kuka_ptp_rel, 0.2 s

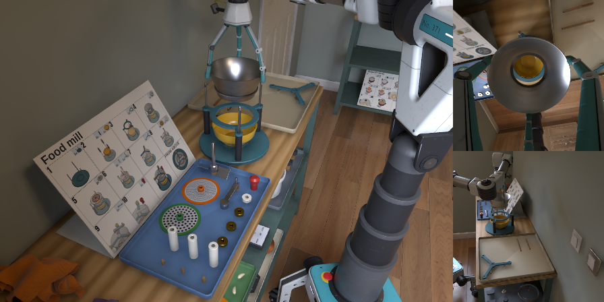R joints 70 73 -55 111 -90 107 21, 417 -341 279, 0 0 -100, -96 -26 0, 175, tips 0 -93 199, 81 47 200, -84 49 199. Torso joints 459. Base. Camera 574 624 717, -11 -79 -61, -99 13 1

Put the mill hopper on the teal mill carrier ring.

PTP_REL {A1 -0.57, A2 0.08, A3 -0.27, A4 0.01, A5 -0.41, A6 -0.72, A7 -0.15}
GRIP(161.5)
